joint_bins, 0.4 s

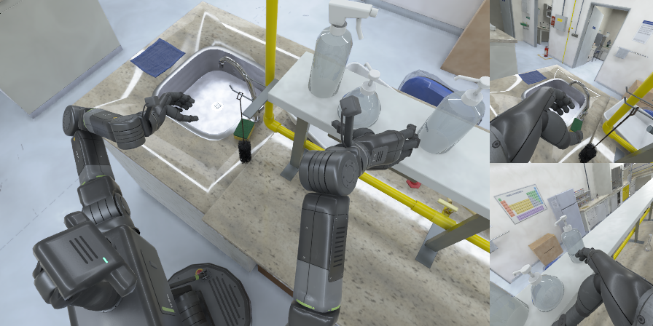R joints 124 12 -82 59 -109 68 -72, 635 16 540, 48 67 -56, 81 -58 0, 96, tips 15 -26 115, 21 120 115, 4 120 117, -13 121 113, -29 117 92. L joints -1 90 47 143 64 -107 134, 345 398 357, 77 -12 -62, -18 -98 -2, 46, tips 15 -16 125, 21 -78 126, 3 -77 125, -12 -78 122, -28 -80 109. Torso joints 338. Camera 256 -204 1063, 18 45 -87, 89 -46 -5

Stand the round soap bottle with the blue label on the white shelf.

131 133 130 133 130 132 127 255 128 128 128 128 128 128 128 128 128 128 128 128 128 128 128 128 128 128 128 128 128 128 124 128 128 128 128 128 128 128 128 128 128 128 128 128 128 128 128
